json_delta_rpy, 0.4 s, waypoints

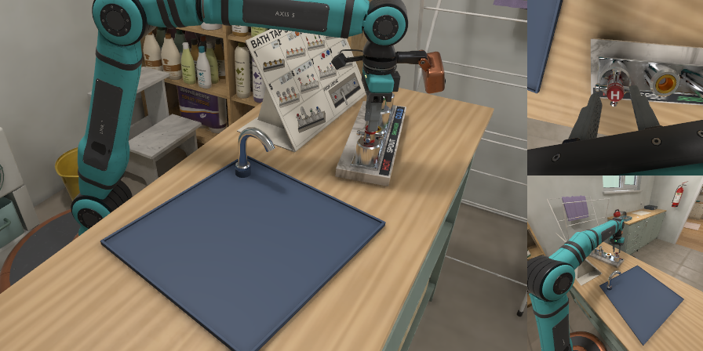R 785 -137 139, -1 0 -100, 1 100 0, 38. Base. Camera 567 -1078 652, -2 82 -58, 100 2 -1

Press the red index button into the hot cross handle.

{"arm": {"position": {"x": 0.0, "y": 0.5, "z": -8.9}}}
